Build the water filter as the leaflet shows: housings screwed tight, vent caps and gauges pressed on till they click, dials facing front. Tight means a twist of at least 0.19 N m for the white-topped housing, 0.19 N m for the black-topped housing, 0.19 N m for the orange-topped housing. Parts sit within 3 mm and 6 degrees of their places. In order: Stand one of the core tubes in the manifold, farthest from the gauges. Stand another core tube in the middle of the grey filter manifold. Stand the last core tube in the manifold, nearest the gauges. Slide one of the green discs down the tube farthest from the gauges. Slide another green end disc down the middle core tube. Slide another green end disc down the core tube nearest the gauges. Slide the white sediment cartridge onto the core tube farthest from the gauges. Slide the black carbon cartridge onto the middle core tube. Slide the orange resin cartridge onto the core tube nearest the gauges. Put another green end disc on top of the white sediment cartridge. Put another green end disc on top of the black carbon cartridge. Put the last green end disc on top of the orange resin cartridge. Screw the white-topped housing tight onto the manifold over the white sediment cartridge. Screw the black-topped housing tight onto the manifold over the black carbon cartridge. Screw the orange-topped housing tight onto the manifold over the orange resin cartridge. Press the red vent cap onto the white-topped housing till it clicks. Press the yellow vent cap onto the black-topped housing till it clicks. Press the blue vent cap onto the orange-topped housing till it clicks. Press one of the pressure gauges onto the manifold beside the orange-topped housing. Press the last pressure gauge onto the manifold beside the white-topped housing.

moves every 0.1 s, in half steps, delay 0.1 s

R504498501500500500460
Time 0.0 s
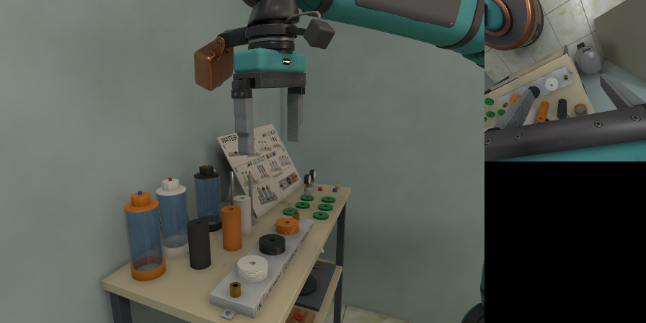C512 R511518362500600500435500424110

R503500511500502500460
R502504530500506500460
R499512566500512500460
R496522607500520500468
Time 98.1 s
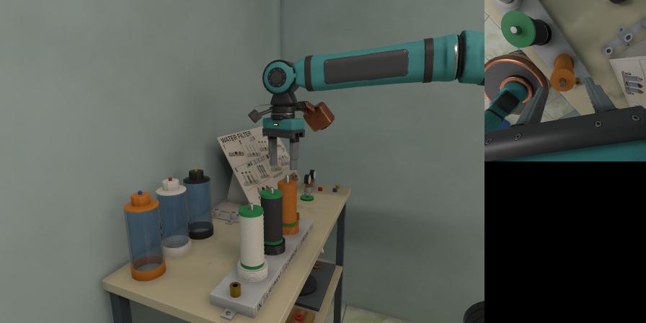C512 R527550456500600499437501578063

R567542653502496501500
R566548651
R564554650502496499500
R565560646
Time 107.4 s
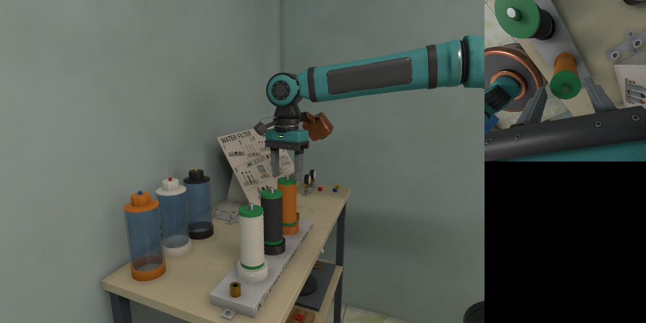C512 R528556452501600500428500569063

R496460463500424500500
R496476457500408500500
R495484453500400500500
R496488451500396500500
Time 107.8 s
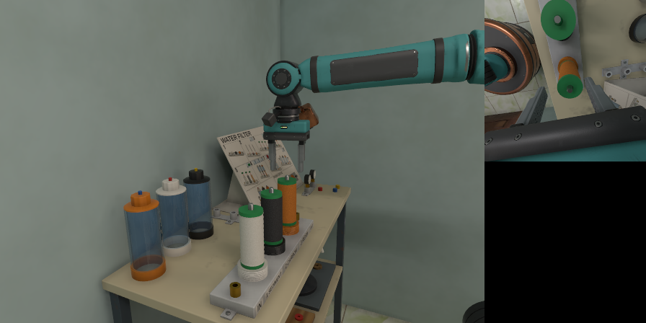C512 R527550447500600500406500533063

R493488452500396500500
R488488455499396502500
R481488459499396502500
R471490464499396502500
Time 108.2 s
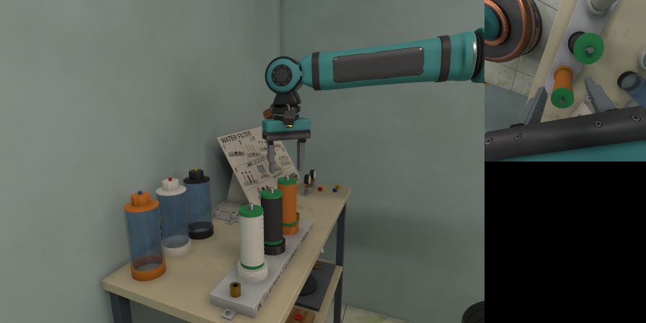C512 R526548439500600501403500475063

R459490469500396500500
R447490476498396499500
R434490483498396499500
R422490489498398501500
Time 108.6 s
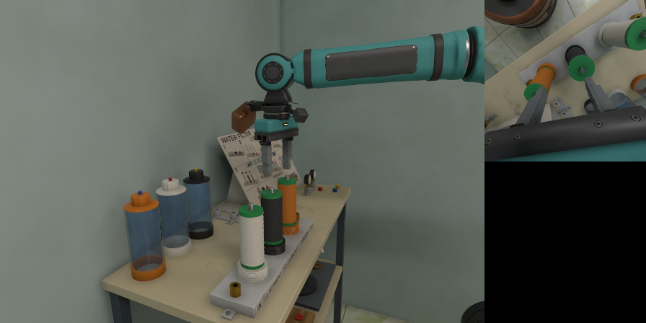C512 R519547434500600501434501425063

R410490494499398502500
R398490501499398502500
R385490508499396502500
R373490515498396499500
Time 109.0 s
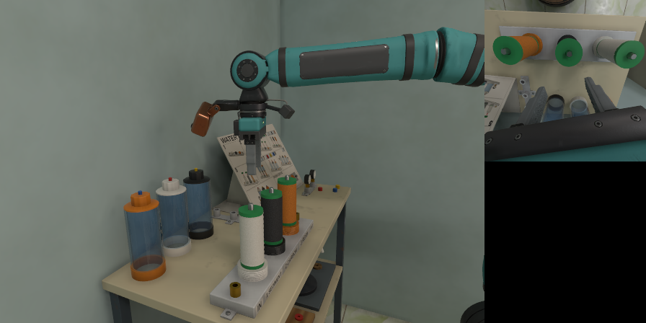C512 R503545434500600501487501401063

R363490520498396499500
R356490522500396500500
R353490525499396502500
R355490526499398502500
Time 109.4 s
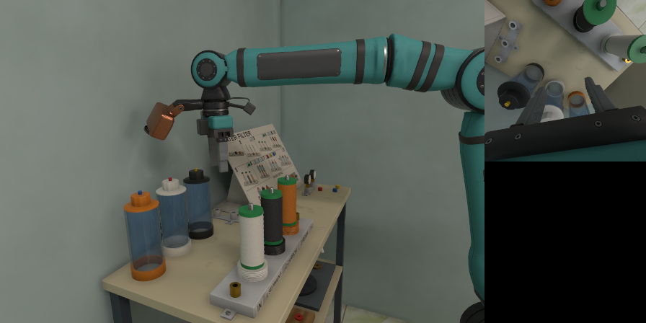C512 R481544437501600500545500411063

R359492525498404501500
R377496522500414500500
R401504519500430500500
R431514513499450502500
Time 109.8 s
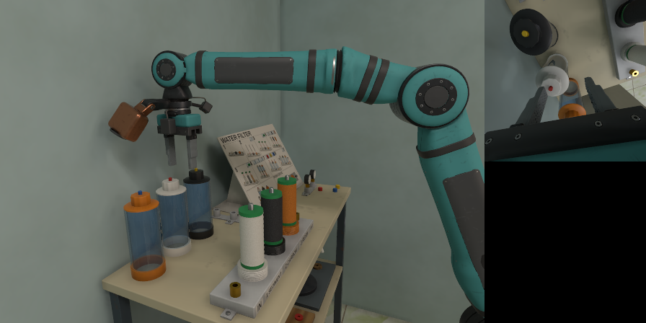C512 R458543440500600500584500446063

R460522509499472502500
R482524505499486502500
hold
hold
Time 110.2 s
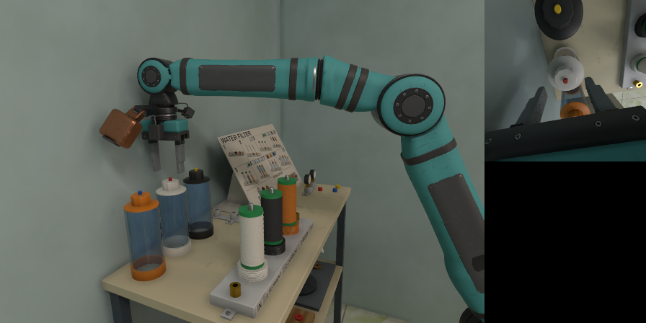C512 R451547442500600500592500462063

hold
hold
R504508501
R504520501
R504536501
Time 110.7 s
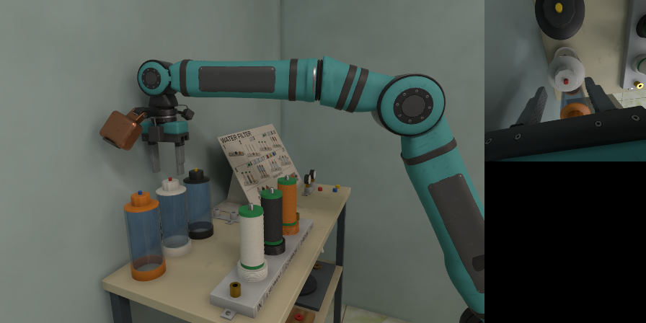C512 R451548442500600500592500462063

R504544501
R506540500
R506532500
R506518500
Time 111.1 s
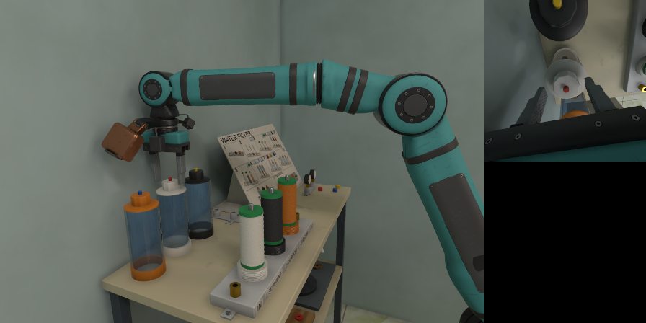C512 R451555442500600500592500462063

R504508501500500500460
R502500501500500500460
R502498501500500500460
R502498501500500500490
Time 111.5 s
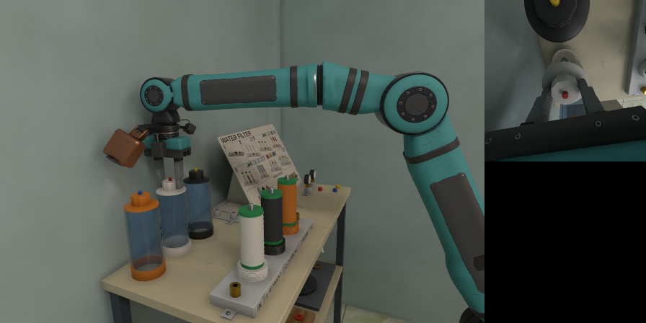C512 R451557442500600500592500462043

R502494501500500500490
R502480501500500500490
R505460497
R515424490500492500500
R531396478500480500500
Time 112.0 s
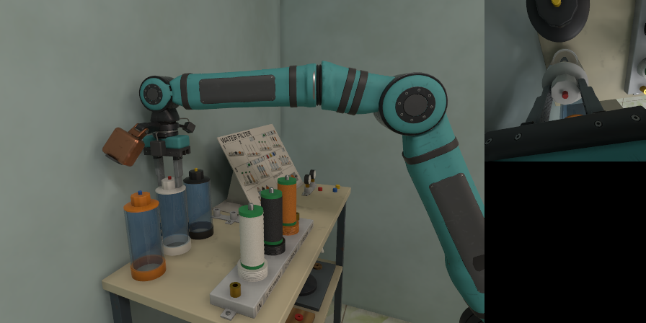C512 R451556442500600500592500462043

R551380463500462500500
R570378446500446500500
R586386434500434500500
R597394424500426500500
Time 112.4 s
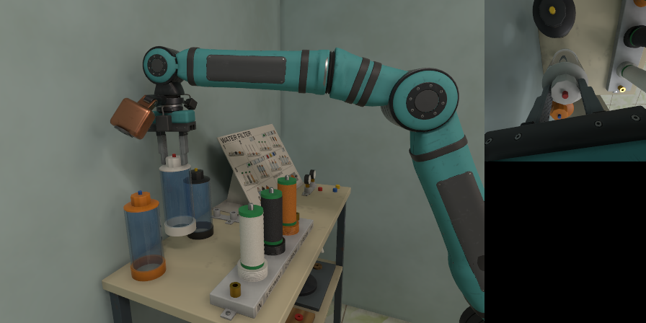C512 R457539437500600500598500479043

R602400422500422500500
R603404420500420500500
R603404418498420499500
R603404418498420499500
